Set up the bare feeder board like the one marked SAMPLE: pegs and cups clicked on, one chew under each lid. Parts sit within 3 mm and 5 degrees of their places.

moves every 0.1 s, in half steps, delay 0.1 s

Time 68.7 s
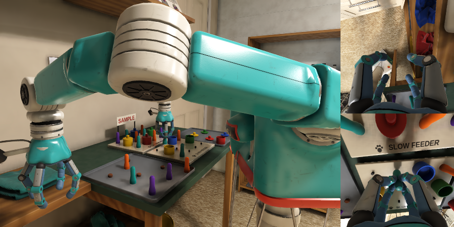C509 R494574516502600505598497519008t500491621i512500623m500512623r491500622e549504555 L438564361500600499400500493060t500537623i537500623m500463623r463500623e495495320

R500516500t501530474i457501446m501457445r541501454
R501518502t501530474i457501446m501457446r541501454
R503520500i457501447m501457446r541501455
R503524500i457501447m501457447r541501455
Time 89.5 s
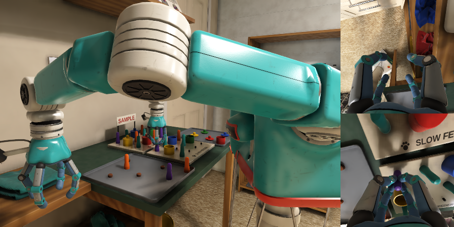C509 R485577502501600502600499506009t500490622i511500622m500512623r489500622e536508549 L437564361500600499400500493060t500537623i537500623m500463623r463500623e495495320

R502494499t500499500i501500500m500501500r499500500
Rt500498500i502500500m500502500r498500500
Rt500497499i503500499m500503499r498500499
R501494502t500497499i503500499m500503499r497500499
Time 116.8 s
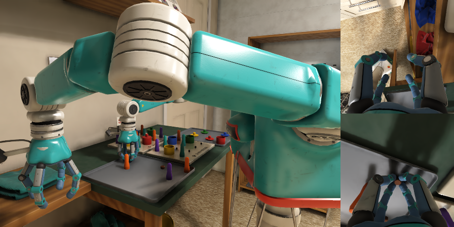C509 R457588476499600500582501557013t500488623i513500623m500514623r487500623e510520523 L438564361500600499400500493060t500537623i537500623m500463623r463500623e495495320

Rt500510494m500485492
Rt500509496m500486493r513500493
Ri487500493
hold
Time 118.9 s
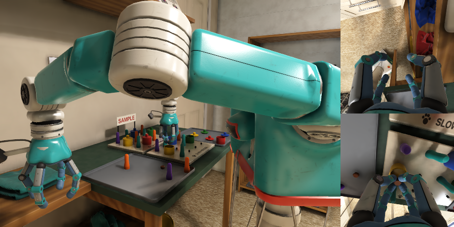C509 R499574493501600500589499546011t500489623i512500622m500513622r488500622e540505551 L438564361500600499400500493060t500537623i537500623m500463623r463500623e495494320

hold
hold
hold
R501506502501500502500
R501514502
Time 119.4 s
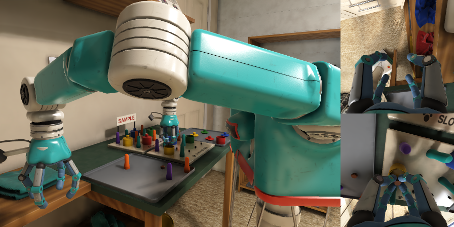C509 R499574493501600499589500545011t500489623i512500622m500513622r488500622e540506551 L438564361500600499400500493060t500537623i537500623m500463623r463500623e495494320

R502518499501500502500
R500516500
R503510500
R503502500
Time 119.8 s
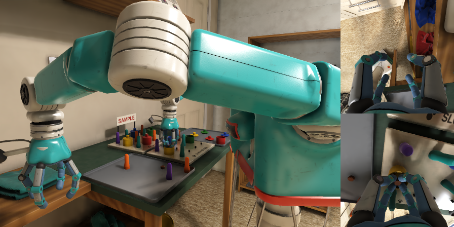C509 R499578493500600500589500545011t500489623i512500622m500513622r488500622e539507551 L438564361500600499400500493060t500537623i537500623m500463623r463500623e495494320

Rt500509494i487501493r512501493
Ri487501493r512501493
Rt500507496i490501495m500490495r509501495
R503500500t500502500i497500499m500496499r503500499
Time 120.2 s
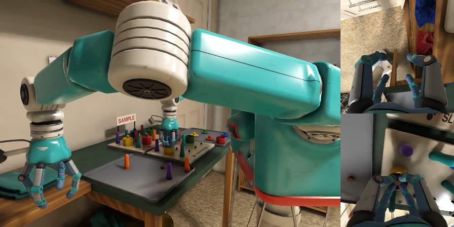C509 R499578493500600500589500545011t500489622i512500622m500513622r488500622e539507551 L438564361500600499400500493060t500537623i537500623m500463623r463500623e495494320

R503498500t500498501i501500500m500501500r498500500
Rt500497500i503500500m500503500r497500500
R503498500t500496500i504500500m500504500r496500500
Rt500493500i506500500m500507500r493500501
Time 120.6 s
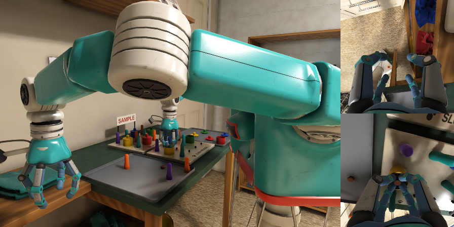C509 R499578493500600500589500545014t500487623i514500622m500514622r487500621e539507551 L438564361500600499400500493060t500537623i537500623m500463623r463500623e495494320

Rt500492501i508500501m500508501r491500502
Rt500491501i509500501m500510502r490500502
Rt500490502i510500502m500511503r488500503
Rt500490502i510500502m500511503r488500503
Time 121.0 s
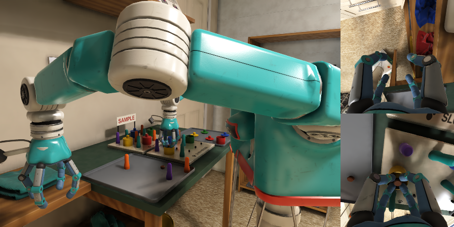C509 R499578493500600500589500545018t500485621i516500621m500516621r485500621e539507551 L438564361500600499400500493060t500537623i537500623m500463623r463500623e495494320

Rt500490503i511500503m500512503r487500504
Rt500495502i504500502m500504502r496500502
Rt500498502i501500501m500501501r499500501
R500496500t500497502m500502501r498500501
R500492500t500494502i505500502m500505502r494500502
R500488500t500493502i507500502m500507502r492500502
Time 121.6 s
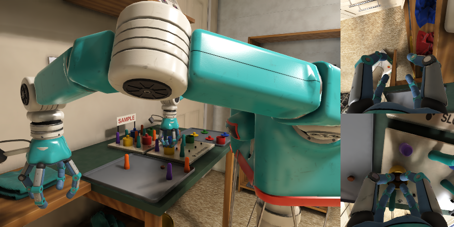C509 R499577493500600500589500545021t500483621i517500621m500517621r484500621e539507551 L438564361500600499400500493060t500537623i537500623m500463623r463500623e495494320

R503486500t500493502r493500502
R503488500t500493502m500504501
R502494499t500497501
Rt500499500
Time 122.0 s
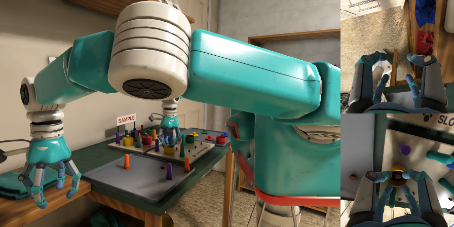C509 R499575493500600500589500545035t500475623i523500623m500523623r477500623e540506551 L438564361500600499400500493060t500537623i537500623m500463623r463500623e495494320

Rt500501500
R503494503
R508482512
R514468525
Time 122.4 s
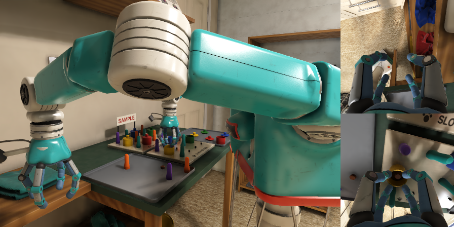C509 R499574494500600500589500545035t500476623i523500623m500524623r476500623e541505552 L437564361500600499400500493060t500537623i537500623m500463623r463500623e495494320

R524462553
R533462577t500501500m500499500r501500500
R541470594t500505498i495500498m500494498r506500498
R543476600t500501500i501500500m500499500r501500500
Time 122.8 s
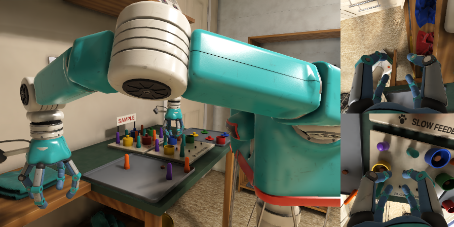C509 R505568506500600500589500545034t500476623i523500623m500523623r477500623e552500556 L438564361500600499400500493060t500537623i537500623m500463623r463500623e495494320

R545482603i500500501
R544486604
R544492604
R545496606e582476488
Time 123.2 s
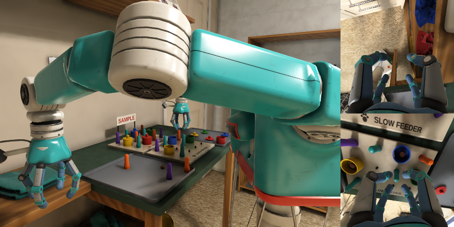C509 R514565528500600500589500545032t500477623i523500623m500522623r478500623e575492558 L438564361500600499400500493060t500537623i537500623m500463623r463500623e495494320

R544500604
R544502602
R545506603
R544510604
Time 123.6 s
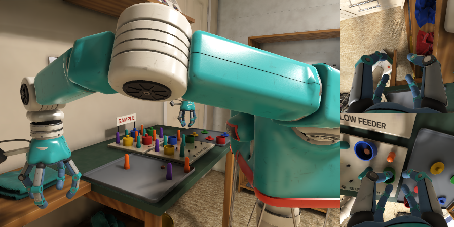C509 R523565551500600500589500545032t500477623i523500623m500522623r478500623e590487555 L438564361500600499400500493060t500537623i537500623m500463623r463500623e495495320

R544516604
R543520600
R538526585
R530528569
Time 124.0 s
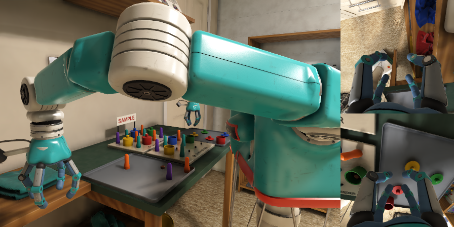C509 R533569572500600500589500545032t500477623i523500623m500522623r478500623e595485553 L438564361500600499400500493060t500537623i537500623m500463623r463500623e495495320

R520528548
R513524528
R508516512
R503508503
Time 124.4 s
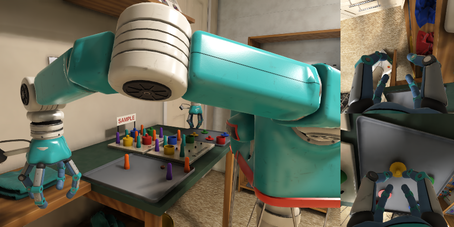C509 R537575581500600500589500545032t500477623i523500623m500522623r478500623e593486554 L438564361500600499400500493060t500537623i537500623m500463623r463500623e495495320

hold
hold
hold
R497508500
R496520501
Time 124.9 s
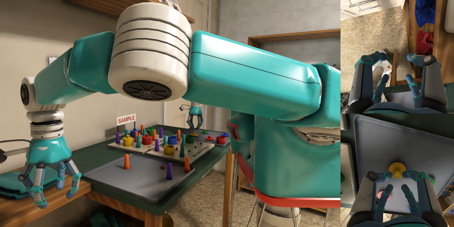C509 R536576581500600500589500545032t500477623i523500623m500522623r478500623e593486554 L438564361500600499400500493060t500537623i537500623m500463623r463500623e495495320

R496530501
R498534501t500504500i495500500m500497500r504500500
R502530499t500505500i494500500m500496500r505500500
R502518499t500505500m500496500
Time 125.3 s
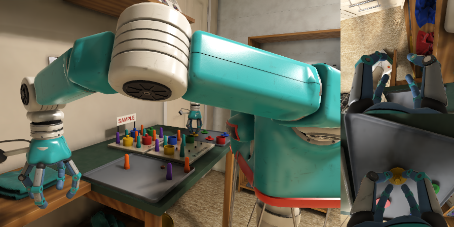C509 R536584581500600500589500545028t500480623i520500624m500521623r480500623e589489556 L438564361500600499400500493060t500537623i537500623m500463623r463500623e495495320

R502508499500498500500t500505500i494500499m500496500r505500500
Rt500505500i494500499m500496500r505500500
Rt500505500i494500500m500496500r505500500
Rt500505500i495500500m500495500r505500500
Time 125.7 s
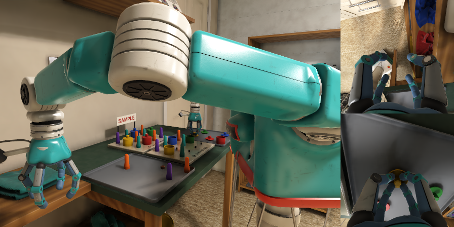C509 R536585581500600500589500546019t500485623i515500623m500517623r484500623e588489556 L438564361500600499400500493060t500537623i537500623m500463623r463500623e495495320

Rt500505500i495500500m500495500r505500500
Rt500505500i499500500m500495500r503500500
Rt500503499i495500498m500496499r505500498
R500494500t500508494i486500492m500488493r513500492
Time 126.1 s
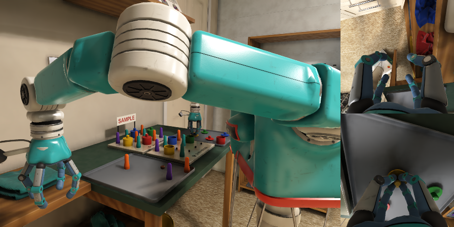C509 R536585581500600500589500546012t500489624i513500624m500514624r487500624e588489556 L438564361500600499400500493060t500537623i537500623m500463623r463500623e495495320

R500478500t500514491i478500487m500480487r521500487
R498456494t500515490i477500485m500478485r523500485
R491440474500502500500m500479486r522500486e528490492
R483432449
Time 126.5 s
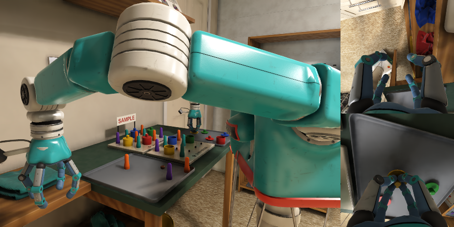C509 R535579580500600500589500546009t500490623i511500623m500512623r488500623e590488555 L438564361500600499400500493060t500537623i537500623m500463623r463500623e495495320

R472436427500504500500
R467446415500504500500
R464456408500504500500
R462464406500504500500
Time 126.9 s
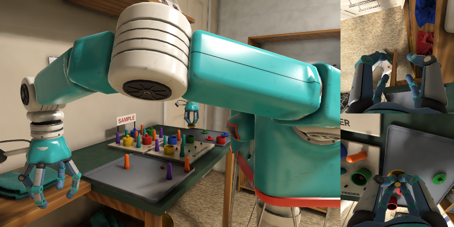C509 R528566562500600501590499543009t500490622i511500623m500512623r488500623e594485554 L438564361500600499400500493060t500537623i537500623m500463623r463500623e495495320

R463472403497504500500
R461478402497504500500
R460482400
R461486399500504500500
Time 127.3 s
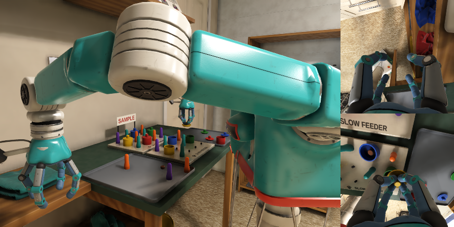C509 R520562544500600500591500541009t500490622i511500623m500512622r488500623e589487555 L438564361500600499400500493060t500537623i537500623m500463623r463500623e495495320

R461490399500504500500
R461494399500504500500
R460498400498504501500
R460504400498504501500e400528493
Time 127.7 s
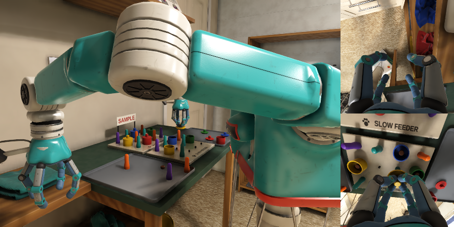C509 R510561520500600500592500538009t500490622i511500623m500512622r488500623e570493558 L438564361500600499400500493060t500537623i537500623m500463623r463500623e495495320

R461510399498504501500
R463516403500504500500
R469522417500506500500
R474528433
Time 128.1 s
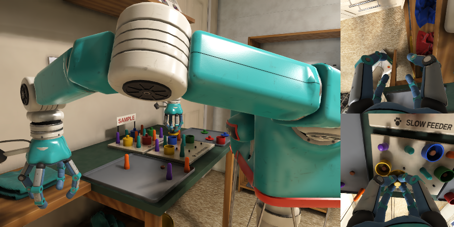C509 R502564500500600500594500535009t500490622i511500623m500512622r488500623e548500554 L437564361500600499400500493060t500537623i537500623m500463623r463500623e495495320

R485528458
R493526477498502501500
R499516493
R502508499
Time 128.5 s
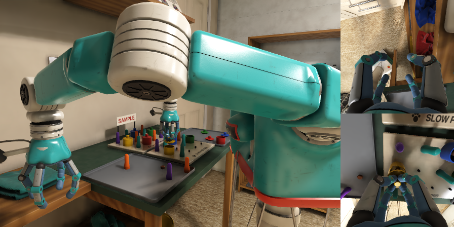C509 R499570493500600500594500534009t500490622i511500623m500512622r488500623e541504551 L438564361500600499400500493060t500537623i537500623m500463623r463500623e495495320

R502502499500500500500
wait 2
R501496502
hold
R501502502503500497500
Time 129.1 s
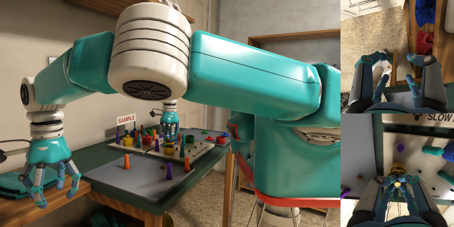C509 R499571493500600500594500534009t500490622i511500623m500512622r488500623e541504551 L438564361500600499400500493060t500537623i537500623m500463623r463500623e495495320

R500510500506500498500
R500514500
R501514502
R501512502
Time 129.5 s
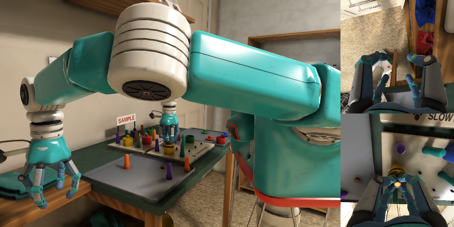C509 R499573494501600502594498534009t500490622i511500623m500512622r488500623e539506551 L437564361500600499400500493060t500537623i537500623m500463623r463500623e495495320

R502510499
R502504499
hold
hold
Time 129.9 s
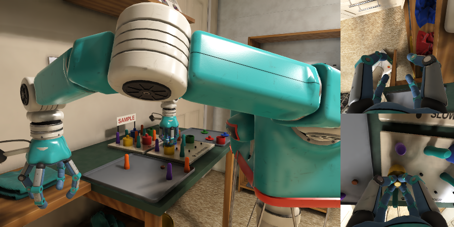C509 R499575494501600502594498534009t500490622i511500623m500512622r488500623e538507551 L438564361500600499400500493060t500537623i537500623m500463623r463500623e495495320

Rt500507496i488500494m500489494r512500494
Rt500501500i499500500m500499500r501500500
Rt500498500i501500500m500501500r499500500
Rt500497500i503500500m500502500r497500500
Rt500496499i503500499m500503499r496500499
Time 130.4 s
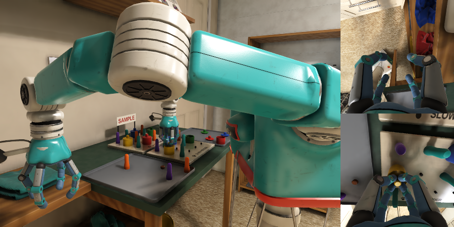C509 R499575494501600502594498534013t500488623i513500624m500514623r487500623e539507551 L438564361500600499400500493060t500537623i537500623m500463623r463500623e495495320

Rt500492500i509500500m500508500r492500500
Rt500491500i509500500m500509500r491500500
Rm500506500
Rm500503500
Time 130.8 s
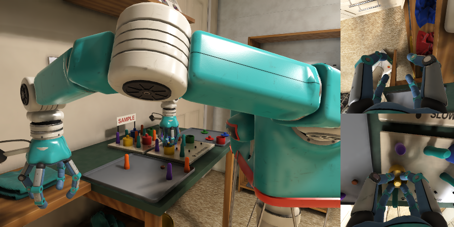C509 R499575494501600502594498534028t500480623i520500623m500521623r480500623e539507551 L438564361500600499400500493060t500537623i537500623m500463623r463500623e495495320

Rr498500500
hold
R500494500
R500492500
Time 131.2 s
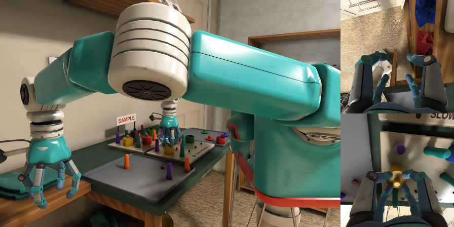C509 R499575494501600502594498534032t500478623i523500623m500523623r477500623e539507551 L438564361500600499400500493060t500537623i537500623m500463623r463500623e495495320

hold
R503496500
hold
hold
R503478500
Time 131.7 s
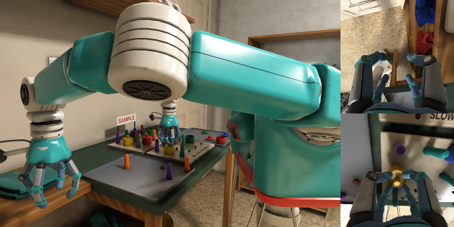C509 R499575494501600502594498534032t500478623i523500623m500523623r477500623e539507551 L438564361500600499400500493060t500537623i537500623m500463623r463500623e495495320

R497460497e500478497
R476458475e472480479
R453468454499500498500e445496463
R433482439
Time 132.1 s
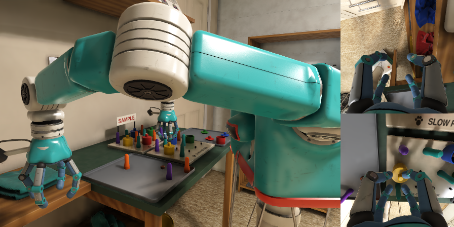C509 R494567489502600502594498534032t500478623i523500623m500523623r477500623e533504547 L438565361500600499400500493060t500537623i537500623m500463623r463500623e495495320

R425490433498498501500
R425498430
R425502430
R423506431498498501500
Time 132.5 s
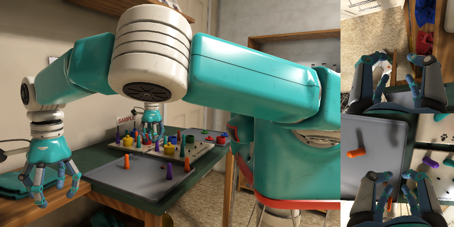C509 R479567476501600501594498535032t500478623i523500623m500523623r477500623e521506537 L438564361500600499400500493060t500537623i537500623m500463623r463500623e495495320

R425506433
R434506441
R446506449498498501500
R460504463
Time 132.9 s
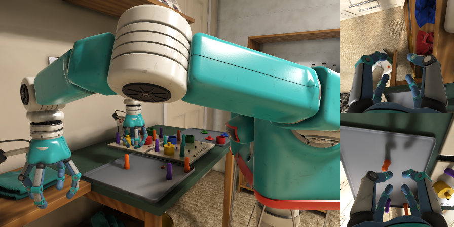C509 R462569462502600500593498536032t500478623i523500623m500523623r477500623e507510517 L438564361500600499400500493060t500537623i537500623m500463623r463500623e495495320

R475504477
R488504489500500503500
hold
R503500500
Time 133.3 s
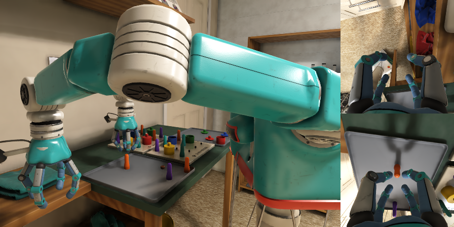C509 R458570458501600500593499536032t500478623i523500623m500523623r477500623e505511513 L438564361500600499400500493060t500537623i537500623m500463623r463500623e495495320

hold
hold
hold
R501508502
R500520500500498500500
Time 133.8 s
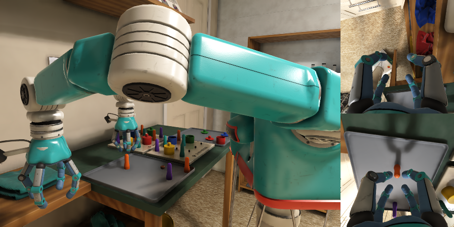C509 R458571458500600500593500536032t500478623i523500623m500523623r477500623e505512513 L438564361500600499400500493060t500537623i537500623m500463623r463500623e495495320

R500530500
R500534500t500503501i495500500m500497501r503500501
R501530502t500504501m500496501r504500501
R503518500t500504500i495500500m500495500r504500500
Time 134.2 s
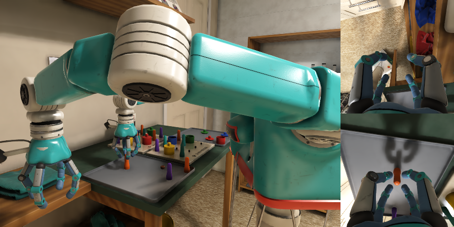C509 R458579459501600500593499537028t500480623i520500623m500521624r479500624e505516513 L438564361500600499400500493060t500537623i537500623m500463623r463500623e495495320

R502506499t500506500i494500500m500494500r506500500
Rt500506500i494500500m500494500r506500500
Rt500505500i494500500m500494500r506500500
R503498500t500506500i494500500m500494500r506500500
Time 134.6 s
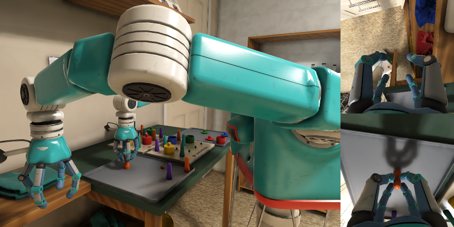C509 R458580458500600500593500537017t500485623i515500624m500516624r484500624e505516513 L438564361500600499400500493060t500537623i537500623m500463623r463500623e495495320

Rt500506500i494500500m500494500r506500500
Rt500502499i497500499m500497499r503500499
Rt500515489i477500484m500476484r523500484
R501494502t500528476i462500462m500461462r539500463
